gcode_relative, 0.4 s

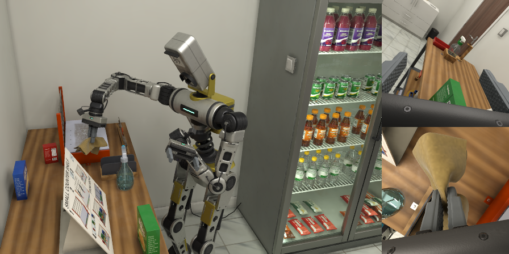R 458 -301 1055, 31 9 -94, 29 -96 0, 8. L 361 239 1133, 57 82 -6, 77 -50 39, 104. Base. Camera 1222 1125 1849, -64 -64 -41, -72 69 4

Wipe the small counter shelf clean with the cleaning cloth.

T1 G91 G1 X-14.4 Y-96.8 Z-2.9 A1.4 B-2.6 C-10.2 S4.7
